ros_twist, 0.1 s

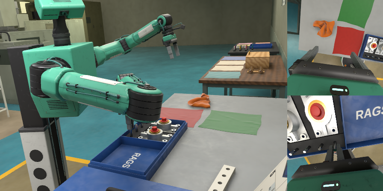R 332 -50 77, 0 -1 -100, -37 -93 1, 11. L 562 404 331, 24 -9 -97, -33 -94 0, 110. Base. Camera 508 -1120 526, -9 96 -27, 99 8 -7

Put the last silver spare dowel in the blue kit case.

right_twist: {linear: {x: 0.000, y: 0.004, z: -0.013}, angular: {x: 0.00, y: 0.00, z: 0.00}}
right_gripper: {position: 0.000}
left_twist: {linear: {x: 0.000, y: 0.000, z: 0.000}, angular: {x: 0.00, y: 0.00, z: 0.00}}
left_gripper: {position: 0.110}
cmd_vel: {linear: {x: 0.000, y: 0.000}, angular: {z: 0.00}}
